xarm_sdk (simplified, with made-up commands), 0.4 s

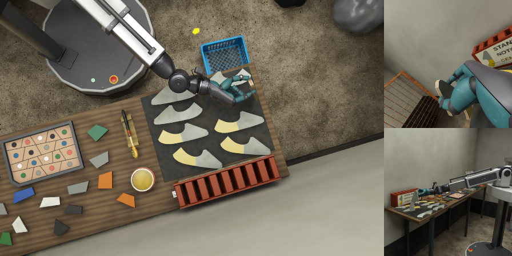R 820 -67 985, 61 78 -13, 79 -62 0, 14, tips 15 24 122, 15 73 123, 7 32 70, -8 29 64, -17 31 57. Base. Camera 764 -366 2144, -4 8 -100, 90 44 0
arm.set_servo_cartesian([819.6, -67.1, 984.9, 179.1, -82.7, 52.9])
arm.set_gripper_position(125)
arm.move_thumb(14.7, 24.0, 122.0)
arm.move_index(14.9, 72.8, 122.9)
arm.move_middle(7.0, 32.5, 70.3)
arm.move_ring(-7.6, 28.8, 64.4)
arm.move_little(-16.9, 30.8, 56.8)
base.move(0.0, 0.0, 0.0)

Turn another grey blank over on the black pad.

arm.set_servo_cartesian([815.2, -64.1, 962.1, 187.3, -82.1, 43.4])
arm.set_gripper_position(1)
arm.move_thumb(16.2, 37.3, 118.8)
arm.move_index(16.6, 58.7, 120.9)
arm.move_middle(6.9, 32.5, 70.5)
arm.move_ring(-7.9, 28.9, 63.2)
arm.move_little(-16.7, 31.1, 58.0)
base.move(-0.2, 0.1, 0.0)
